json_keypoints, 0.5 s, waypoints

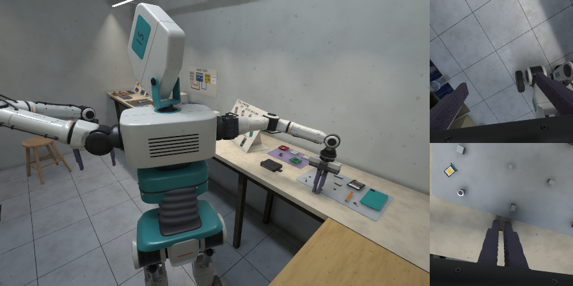R -88 -675 814, -10 16 -98, -88 -48 1, 10. L 288 328 914, 0 0 -100, 0 -100 0, 128. Base. Camera -705 82 1446, 86 -30 -42, -32 -95 2
{"right": {"points": [-76.4, -694.7, 932.0, -74.9, -668.1, 814.0, -101.1, -682.3, 814.2]}, "left": {"points": [287.9, 327.8, 1034.2, 288.0, 253.7, 914.3, 287.9, 401.7, 914.2]}, "base": [0.0, 0.0, 0.000]}

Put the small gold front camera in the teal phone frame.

{"right": {"points": [-76.7, -693.2, 937.2, -71.4, -665.9, 819.0, -104.0, -683.6, 819.3]}, "left": {"points": [287.9, 327.5, 1034.4, 288.0, 253.5, 914.4, 287.9, 401.5, 914.4]}, "base": [0.0, 0.1, 0.000]}
